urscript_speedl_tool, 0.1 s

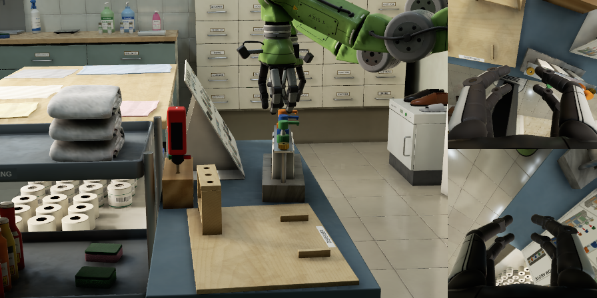R 180 349 1899, 0 100 0, -70 0 -71, 30, tips 19 -23 146, 18 23 147, -18 23 147, -18 -23 147. L 115 282 1445, 0 100 1, -25 -1 97, 40, tips 18 28 147, 18 -28 146, -18 -27 146, -18 28 147. Base. Camera 519, 0 26 97, 100 1 0

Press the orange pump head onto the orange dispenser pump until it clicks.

speedl(in_tool([0.000, 0.000, 0.000, 0.00, 0.00, 0.00]), a=5) # right
rq_move(194) # right
set_thumb([0.000, 0.000, 0.000]) # right
set_index([0.000, 0.000, 0.000]) # right
set_middle([0.000, 0.000, 0.000]) # right
set_ring([0.000, 0.000, 0.000]) # right
speedl(in_tool([0.109, -0.191, -0.010, 0.01, 0.05, -0.32]), a=5) # left
rq_move(173) # left
set_thumb([0.000, 0.000, 0.000]) # left
set_index([0.000, 0.000, 0.000]) # left
set_middle([0.000, 0.000, 0.000]) # left
set_ring([0.000, 0.000, 0.000]) # left
set_base([0.000, 0.000, 0.00])
